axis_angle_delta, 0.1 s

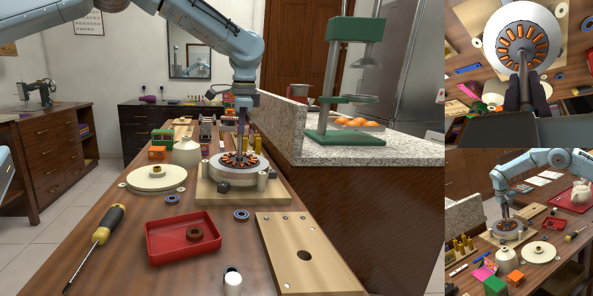R 719 -77 169, -1 1 -100, -59 -81 0, 14. Base. Camera 323 -576 312, 53 79 -31, 84 -55 2

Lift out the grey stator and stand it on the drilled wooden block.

position: 0.0 0.0 1.7; rotation: -0.94 0.13 -0.32 0.3; gripper: 0.0
base: 0.0 0.0 0.0
